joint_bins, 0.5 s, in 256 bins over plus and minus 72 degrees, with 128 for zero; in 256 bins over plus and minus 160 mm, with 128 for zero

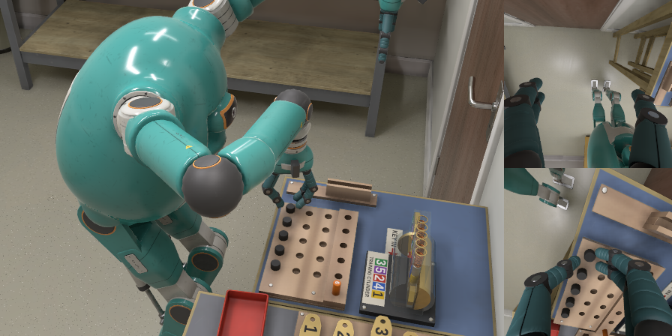R joints 120 81 -84 138 104 -80 58, 349 -183 31, 2 1 -100, 92 40 2, 21, tips 0 -20 146, 12 19 147, -12 18 147. L joints 129 72 -75 91 -67 106 -38, 495 223 203, 0 0 -100, 0 -100 0, 126, tips 0 75 145, 12 -74 147, -12 -74 147. Torso joints 415. Base. Camera 492 -1180 974, -17 74 -65, 98 22 0

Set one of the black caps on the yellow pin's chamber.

125 127 126 129 123 130 129 20 128 133 128 128 124 128 128 124 128 128 128 128 128 128 128 128 255 128 128 128 128 128 128 128 128 128 128 128 128 128
